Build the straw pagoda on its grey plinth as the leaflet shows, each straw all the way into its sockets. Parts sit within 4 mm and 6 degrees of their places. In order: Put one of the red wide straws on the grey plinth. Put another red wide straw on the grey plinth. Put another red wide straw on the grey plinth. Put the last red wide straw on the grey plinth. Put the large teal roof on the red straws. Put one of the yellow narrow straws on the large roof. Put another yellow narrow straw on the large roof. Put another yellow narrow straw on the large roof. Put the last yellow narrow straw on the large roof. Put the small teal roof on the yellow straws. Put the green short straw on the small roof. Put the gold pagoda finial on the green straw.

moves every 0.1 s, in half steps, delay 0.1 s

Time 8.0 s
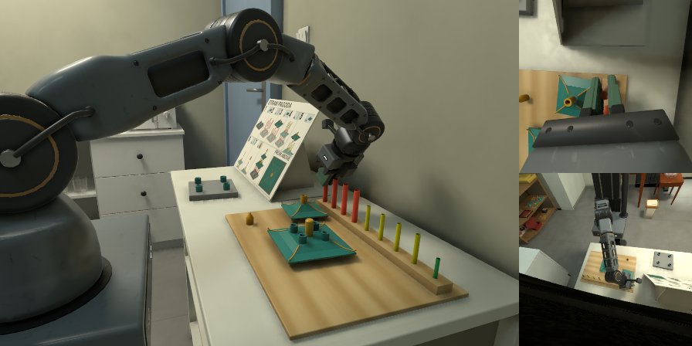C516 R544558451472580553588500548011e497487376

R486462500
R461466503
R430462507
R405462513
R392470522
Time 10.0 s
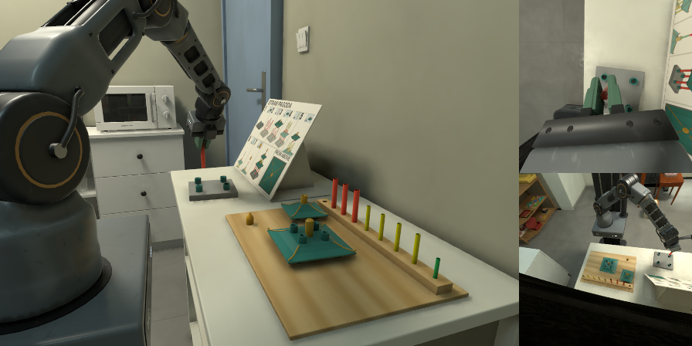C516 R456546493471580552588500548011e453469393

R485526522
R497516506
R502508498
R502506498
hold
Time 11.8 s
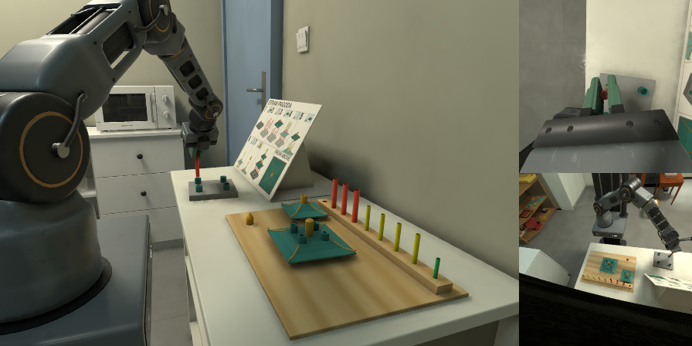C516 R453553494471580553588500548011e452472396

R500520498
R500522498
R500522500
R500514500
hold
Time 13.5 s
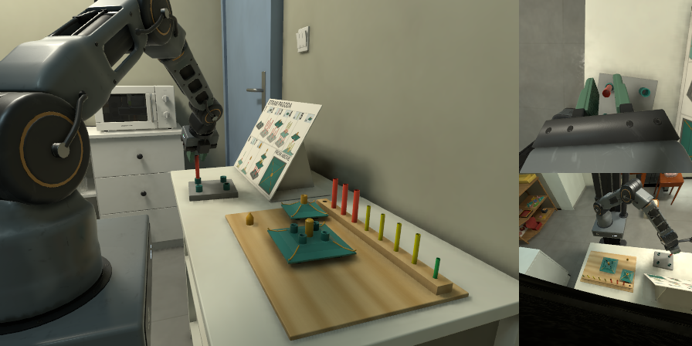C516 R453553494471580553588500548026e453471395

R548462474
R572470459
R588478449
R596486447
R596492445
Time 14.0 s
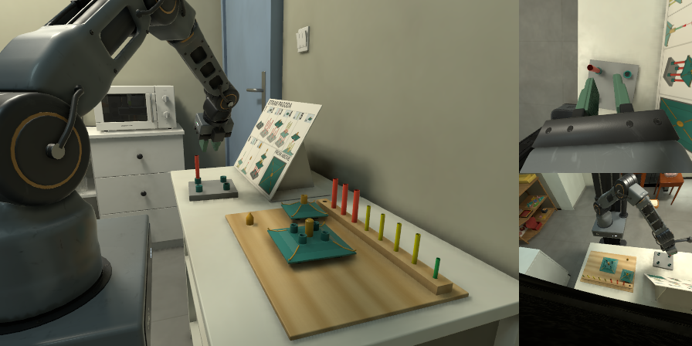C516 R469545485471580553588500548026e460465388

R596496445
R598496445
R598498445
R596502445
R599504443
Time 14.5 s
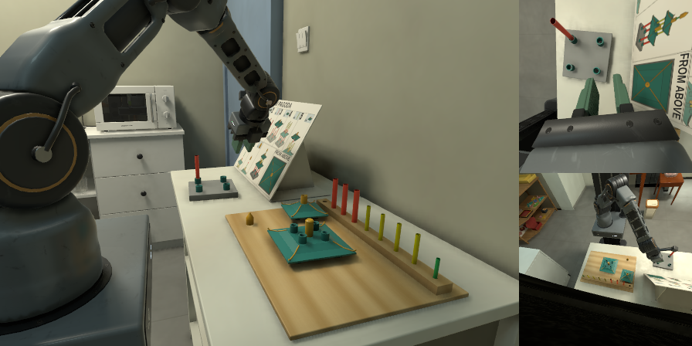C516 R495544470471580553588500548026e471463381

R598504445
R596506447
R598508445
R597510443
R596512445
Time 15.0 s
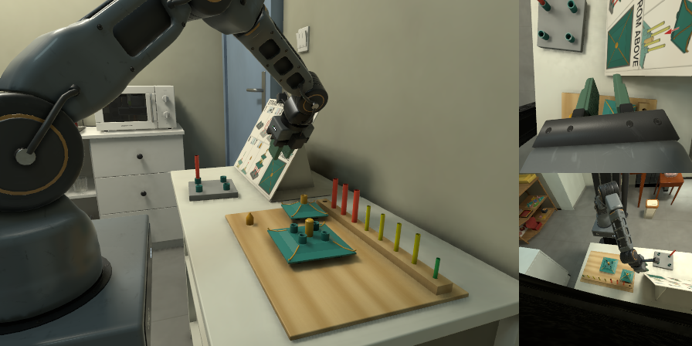C516 R520545456471580553588500548026e483468375

R596516445
R596522445
R583530453
R563536464
R539542477
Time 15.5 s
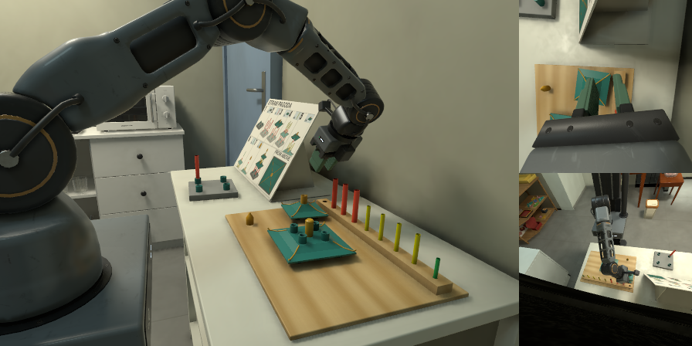C516 R544551442471580553588500548026e496479371

R517544490
R504538499
R500530500
R500516500
R498508500
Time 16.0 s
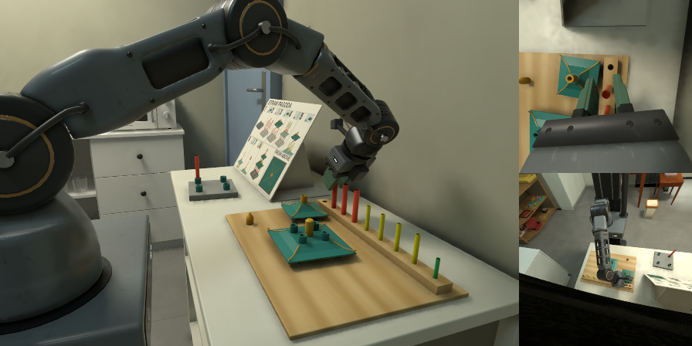C516 R548560440471580553588500548026e499484371

hold
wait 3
R500500500500500500474
hold
hold
hold
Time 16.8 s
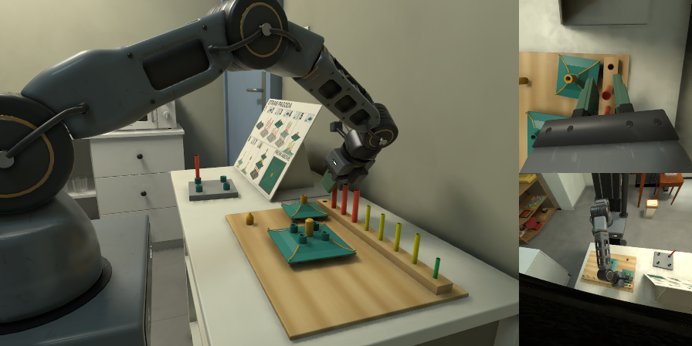C516 R547561440471580553588500548021e498484371

hold
hold
R500490500
R500472500
R496462499
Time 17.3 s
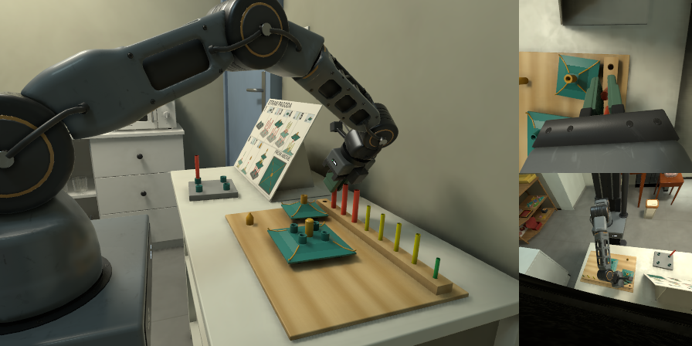C516 R547559440471580553588500548011e498483371

R488464500
R467466508
R439462518
R415464529
R404470539
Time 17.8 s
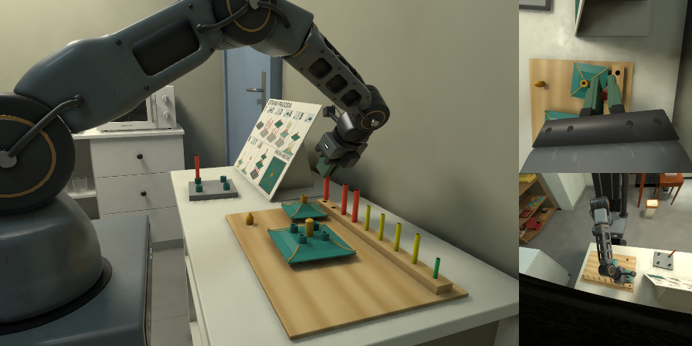C516 R538550443472580553588500548011e490471371

R403478545
R406482550
R406484556
R409488560
R411490563
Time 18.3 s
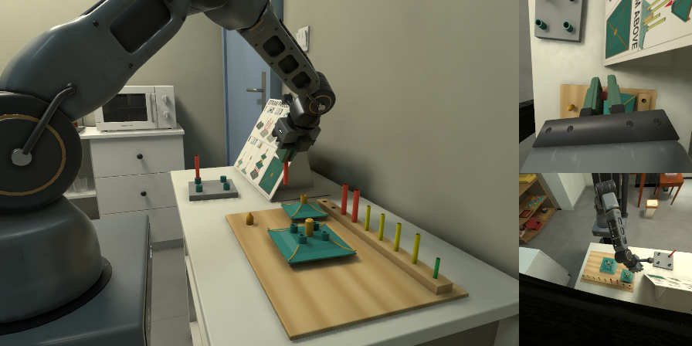C516 R513545456472580553588500548011e477463375

R412492565
R416494569
R417496573
R421500576
R425502579
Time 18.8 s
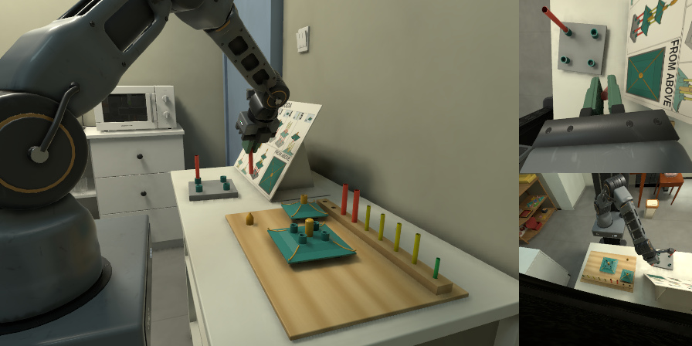C516 R491543474471580553588500548011e467464384

R428506583
R434512586
R445520579
R461528565
R480530542
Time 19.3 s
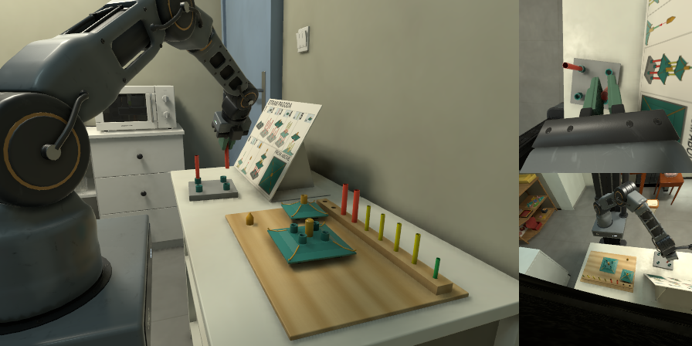C516 R474546495471580552588500548011e462476396

R493526521
R499516506
R500510500
hold
hold
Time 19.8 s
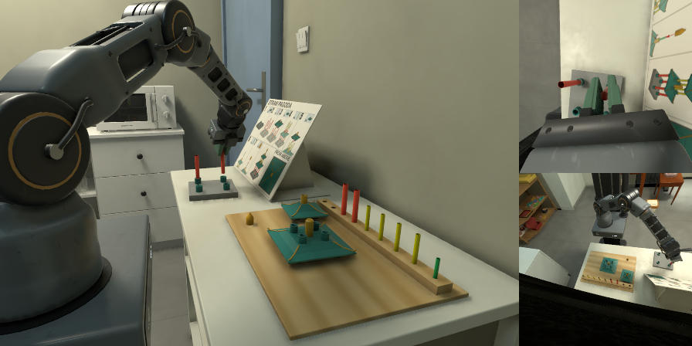C516 R472551499471580553588500548011e462480398

hold
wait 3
R500504500
R500508502
R500512502
R500512502
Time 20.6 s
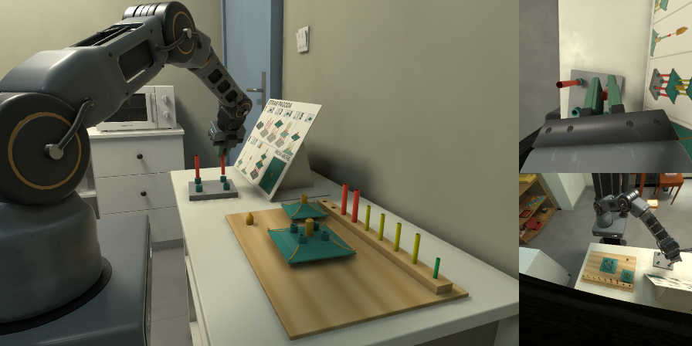C516 R472552499471580553588500548011e462481399

R500516500
R500520500
R500524498
R500522500
R500514500
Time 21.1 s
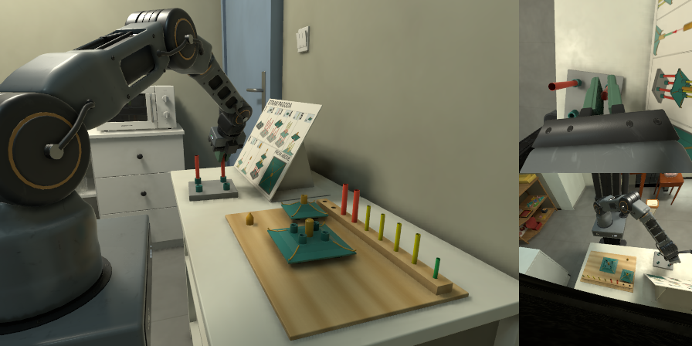C516 R472557499471580553588500548011e462483400

hold
hold
R500504498500500500515
hold
hold
hold
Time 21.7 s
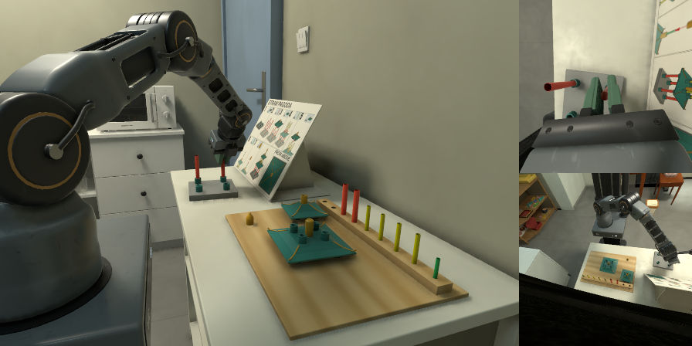C516 R472558499471580553588500548015e462483400

hold
R500498500
R500488500
R500472500
R502458498
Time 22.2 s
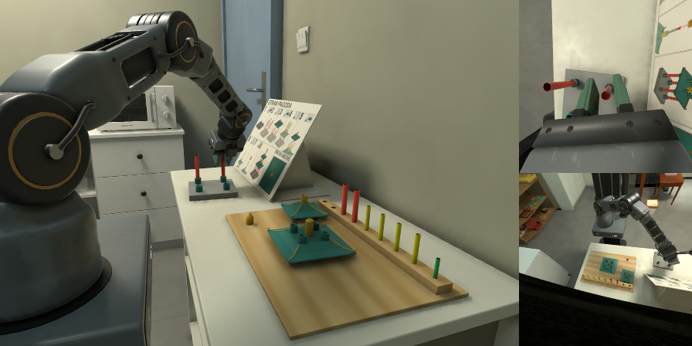C516 R472557499471580553588500548026e462482399

R507456495
R520460485
R539464467
R557470449
R571478437
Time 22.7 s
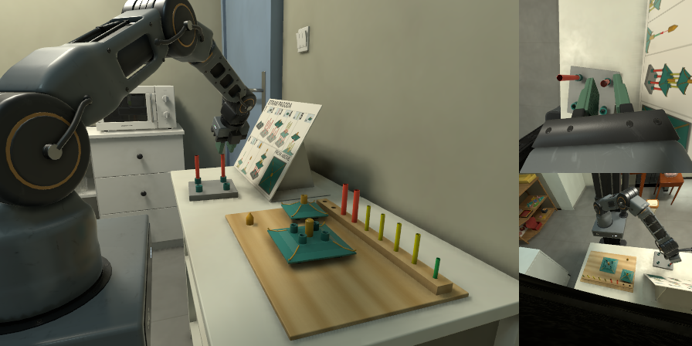C516 R478547494471580553588500548026e464475394

R580486430
R583490427
R580492428
R583496427
R583500427
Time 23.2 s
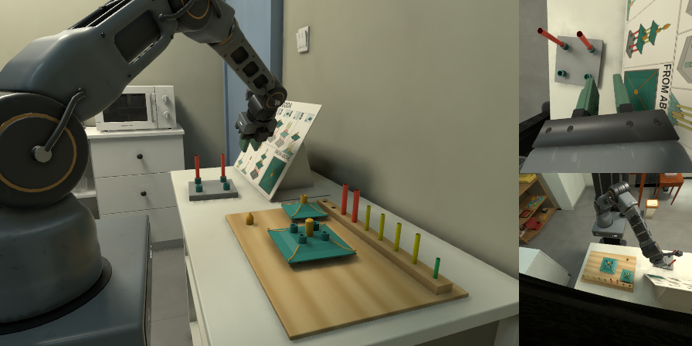C516 R498544476471579553588500548026e473468384

R583502427
R580502428
R582504428
R583506427
R582508429
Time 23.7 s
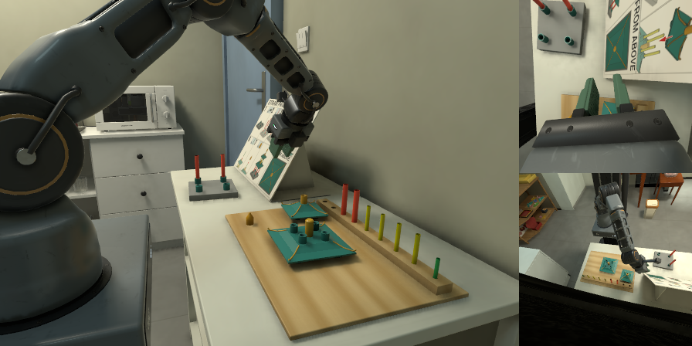C516 R520544457471580553588500548026e483467375

R580510430
R580512428
R580516428
R580522428
R571530439
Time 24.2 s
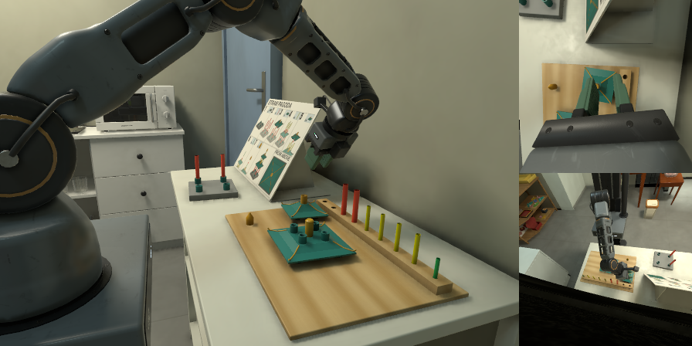C516 R541547438471580553588500548026e494473368

R553536453
R530542474
R512544487
R504540499
R500528500
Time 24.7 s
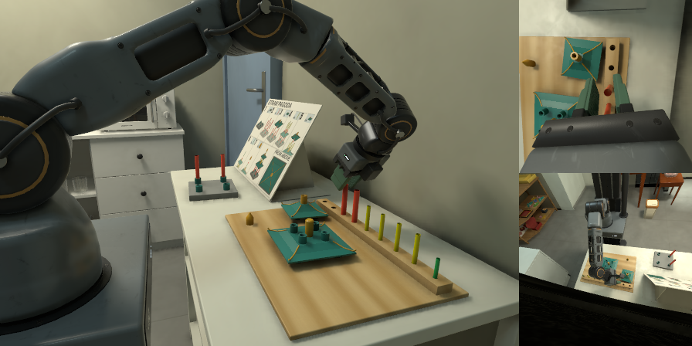C516 R551557429471580553588500548026e500480366

R500516500
hold
R500502500
hold
hold
hold
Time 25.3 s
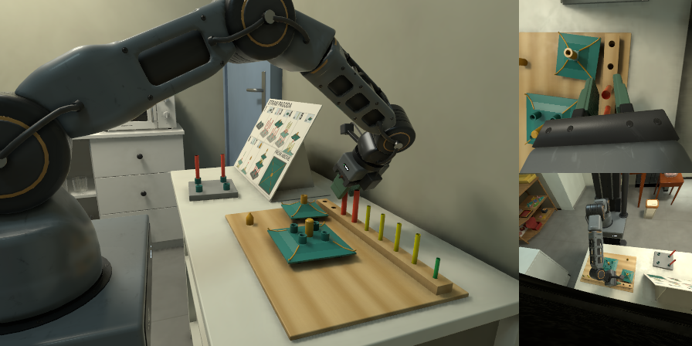C516 R551561429471580553588500548026e500481366

R500500500500500500474
hold
hold
hold
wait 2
R500490500
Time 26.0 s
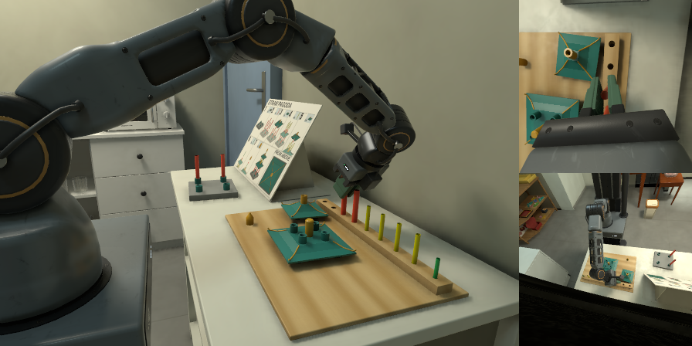C516 R551561429471580553588500548011e500482366

R500472500
R494454503
R483446508
R459446519
R433450533
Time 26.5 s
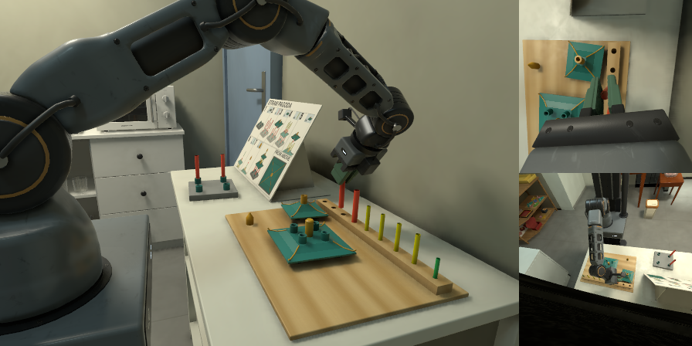C516 R547550431472580553588500547011e496474366

R411458544
R401468547
R401478547
R400484549
R398488551
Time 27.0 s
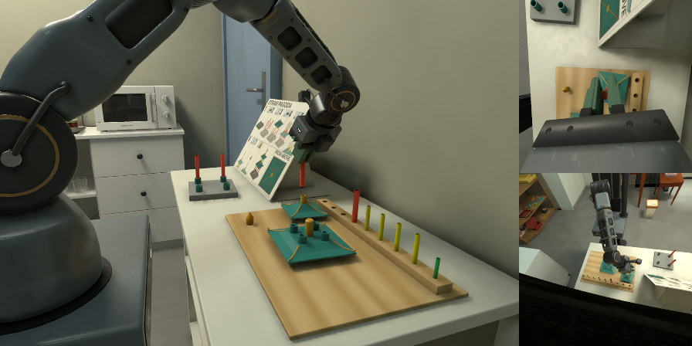C516 R522542443472580553588500547011e481461369

R396490550
R396494548
R398496549
R398498549
R398500551
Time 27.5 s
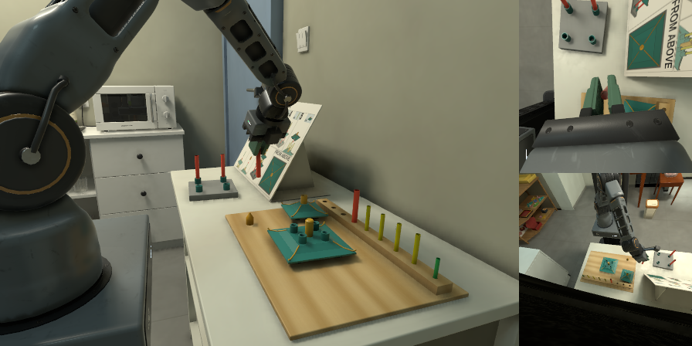C516 R496541456471580553588500547011e468456372

R396504550
R398508549
R398510549
R400516549
R409522544500500500500
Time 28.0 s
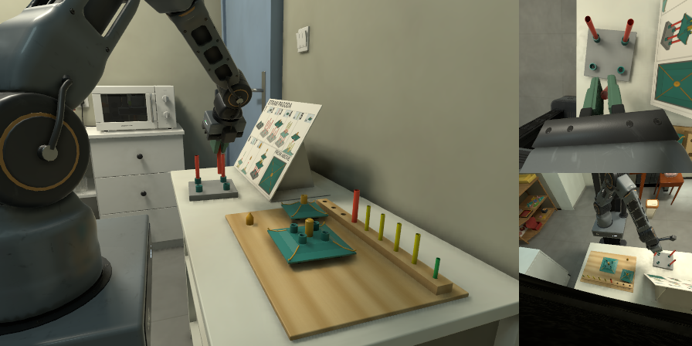C516 R469543470471580553588500548011e457456379

R424532536
R448534523
R476528511
R494516503
R500510500
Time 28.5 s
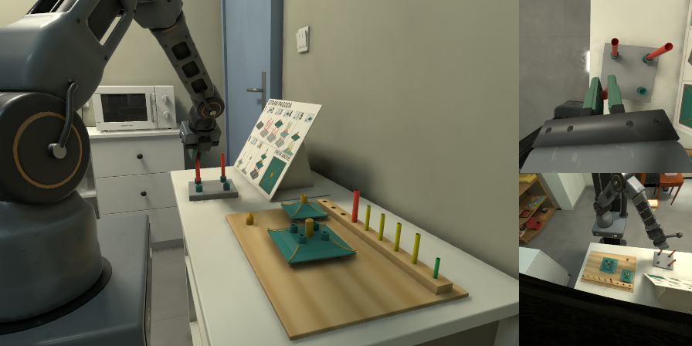C516 R457550475471580553588500547011e453459384

hold
hold
hold
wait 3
R502506498
R504510499
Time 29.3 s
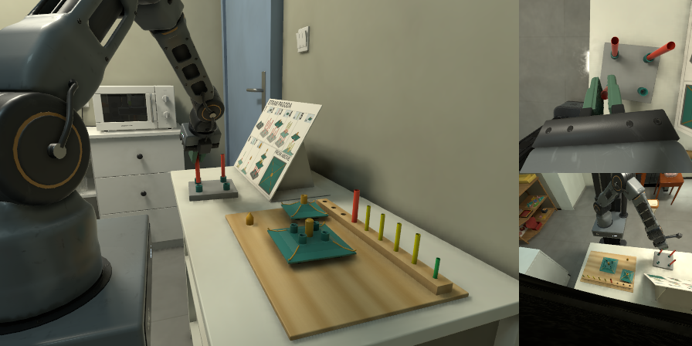C516 R457551475471580553588500547011e454460385

R502512498
R500512500
R500516500
R500520500
R500522498
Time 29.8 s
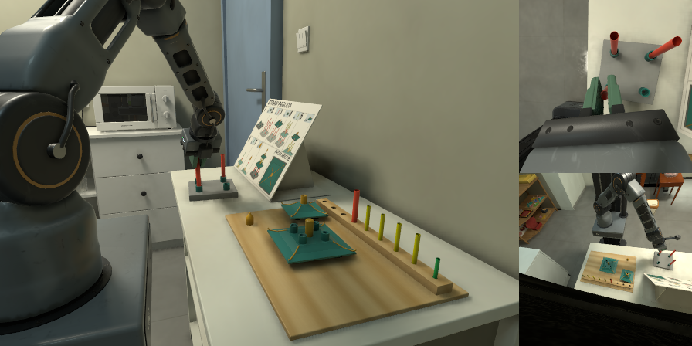C516 R458556475471580553588500547011e454461386

R500522500
R500514500
hold
hold
R500502500500500500515
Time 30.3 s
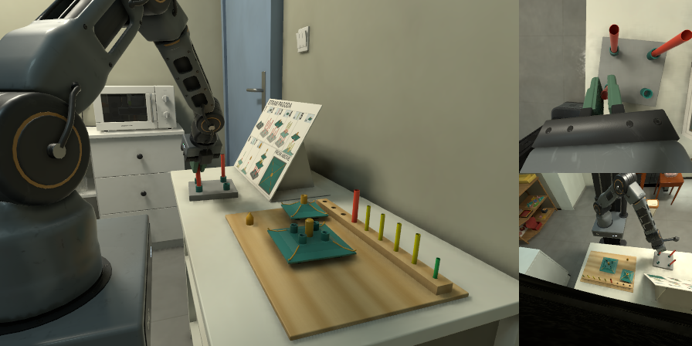C516 R458558475471580553588500547011e455463388

hold
hold
R500502500
hold
hold
R500490500
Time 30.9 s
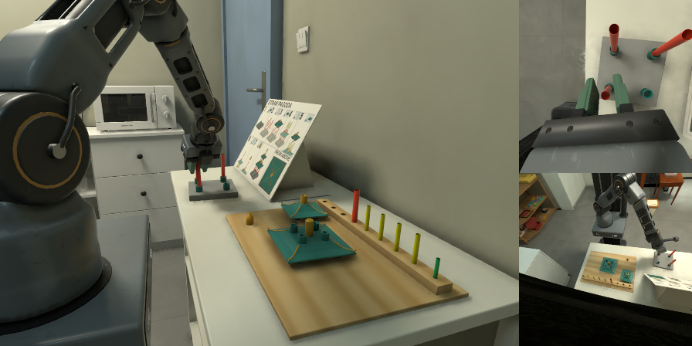C516 R458559475471580553588500547026e455463388

R500472500
R502458498
R509456495
R526460485
R550464471
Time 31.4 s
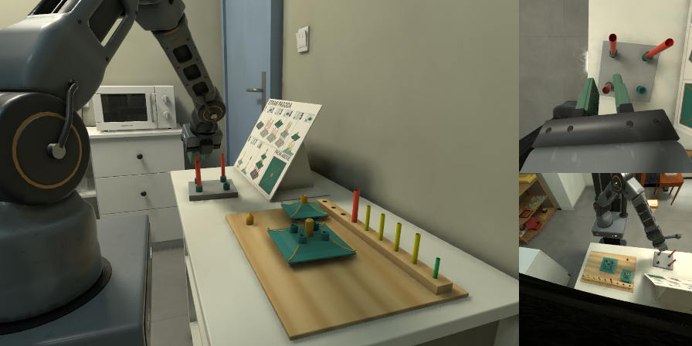C516 R460550474471580553588500547026e455458383

R574470458
R592480448
R599488443
R599490443
R599494443
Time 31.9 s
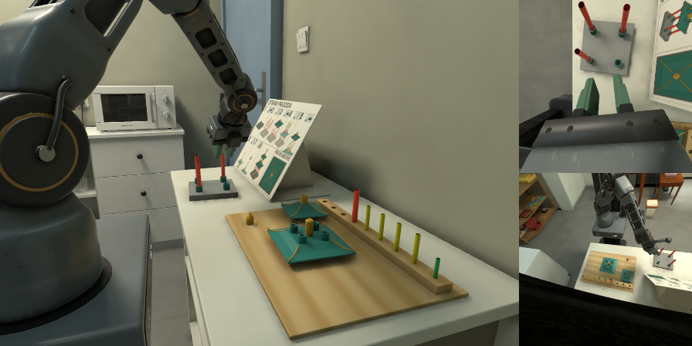C516 R483544460471580553588500547026e463455375

R599498443
R599500443
R601500443
R601502443
R599504443
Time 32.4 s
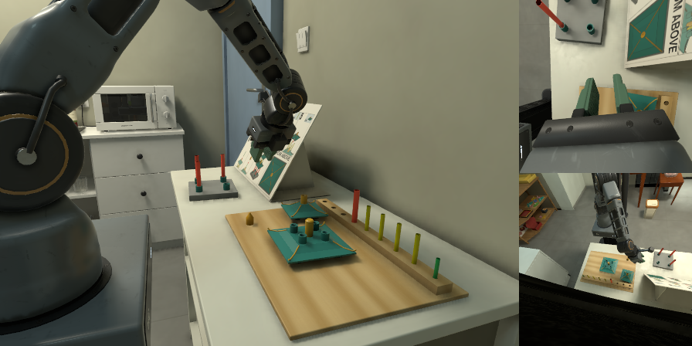C516 R509544445471580553588500548026e474457369

R599508443
R601508443
R599510443
R599512443
R599516443
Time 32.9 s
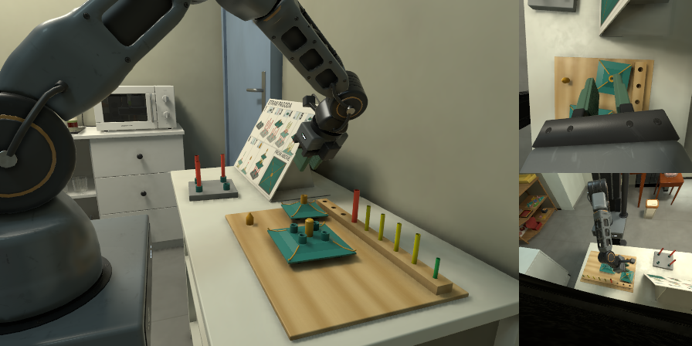C516 R534546430471580553588500548026e488464364

R596522445
R585530451
R566536463
R541542477
R517544490
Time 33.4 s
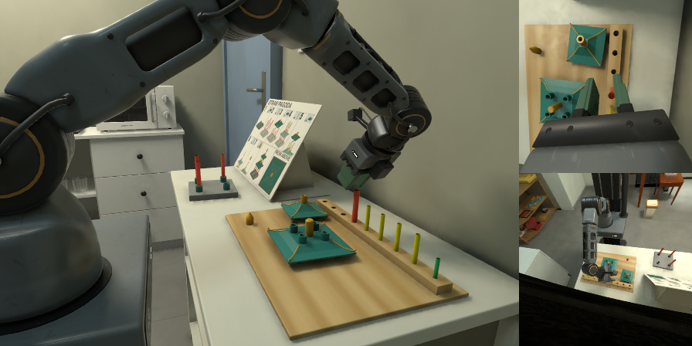C516 R554554419471580553588500548026e500476360

R505540497
R500530500
R500518500
hold
hold
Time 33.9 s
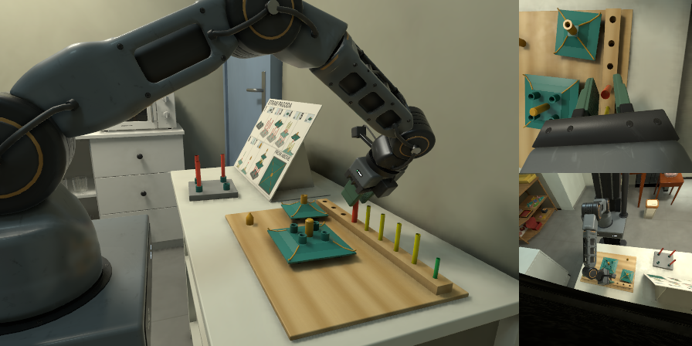C516 R555561419472580553588500548026e502480361

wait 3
R500500500500500502474
hold
R500500500
hold
hold
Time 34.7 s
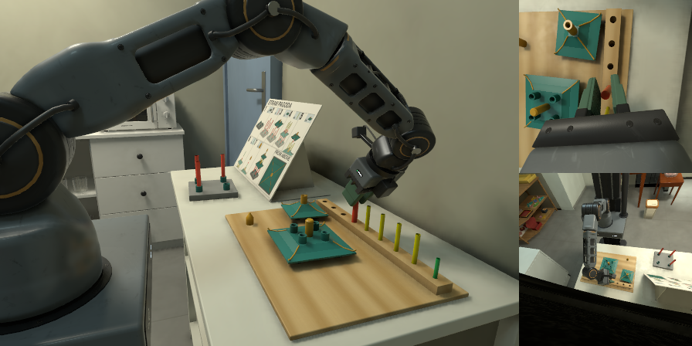C516 R555561419471580553588500548012e502480361

hold
R500490500
R500472500
R495456503
R487448508
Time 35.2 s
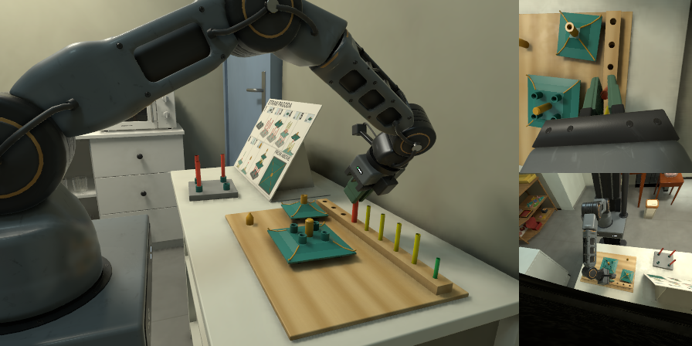C516 R555557419471580553588500547011e501478361

R468446524
R446450543
R428458557
R421468562
R417478563500500500500
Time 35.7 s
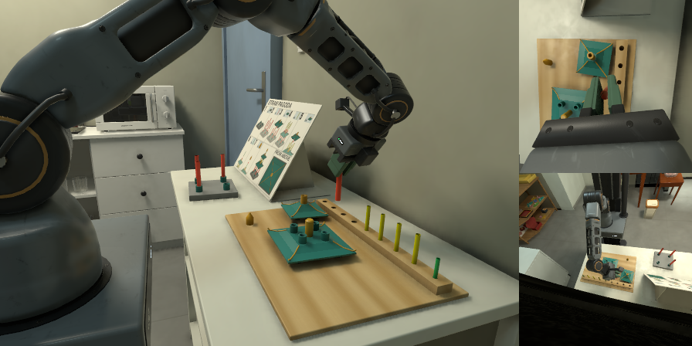C516 R542545429471580553588500547011e490466364

R416486565
R414488567
R416490565
R414494565
R414498567
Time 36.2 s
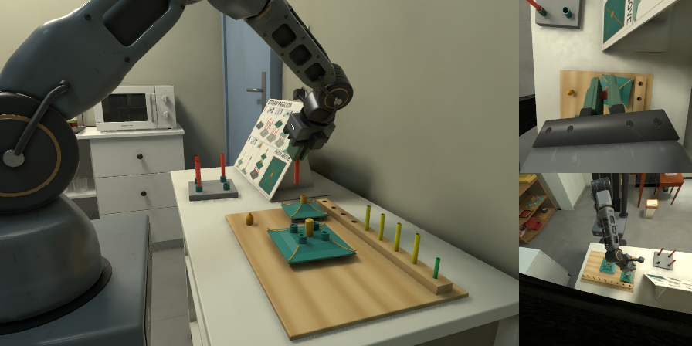C516 R520541446471580553588500547011e479461370

R414500567
R414502567
R414504567
R414506565
R416512565
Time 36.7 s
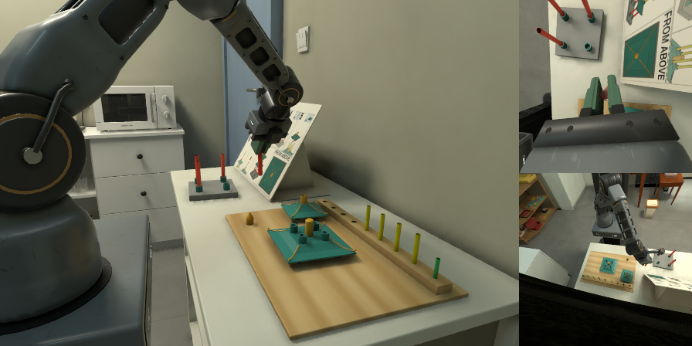C516 R497542463471580553588501547011e469460378

R417516563
R423524558
R439532548
R459534533
R480528515
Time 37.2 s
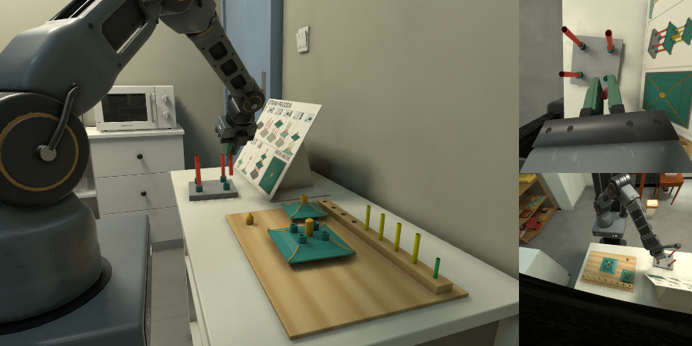C516 R478548478471580553588501548011e463465387

R495516503
R500510498
hold
R500502500
hold
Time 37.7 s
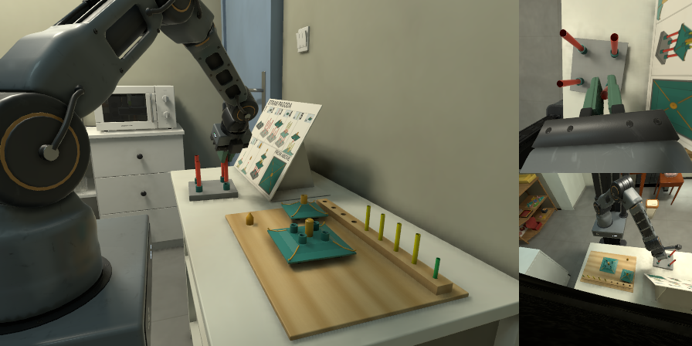C516 R477552479471580553588501547011e463466388

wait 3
R500504500
R500508502
R500512502
R500514500
R500516500
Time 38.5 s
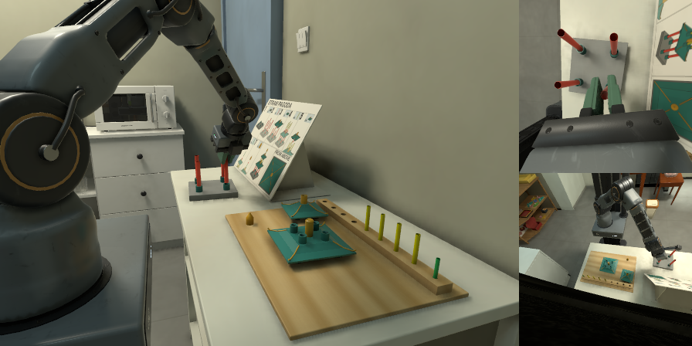C516 R477554480471580553588501547011e464468389

R500520500
R500522500
R500522498
R500514498500500498500
hold
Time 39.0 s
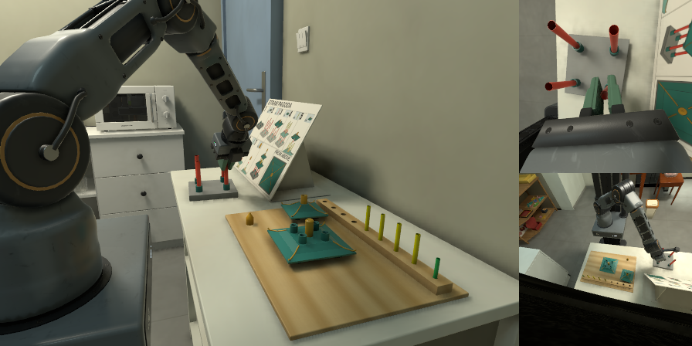C516 R477558480471580553588501547011e464470390

hold
hold
R500500500500500500500
hold
hold
hold
R500500500500500500521
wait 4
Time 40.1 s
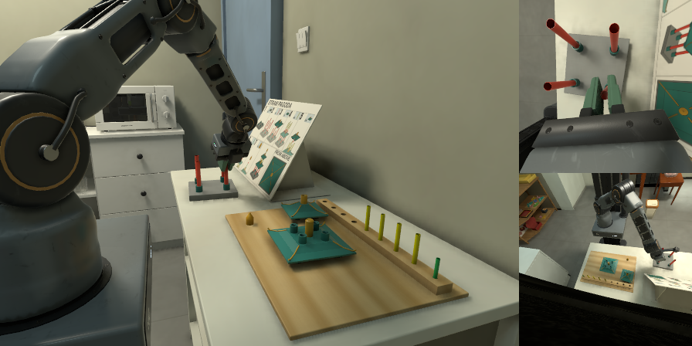C516 R477558480471580553588500547018e464469390

hold
hold
hold
R500494500
R500478500
R502464498
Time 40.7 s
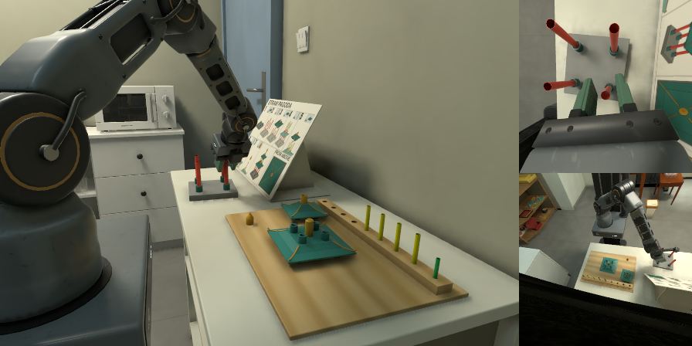C516 R477558480471580553588500547032e464469389

R505456495
R513456482
R524462457
R539466433
R550474416
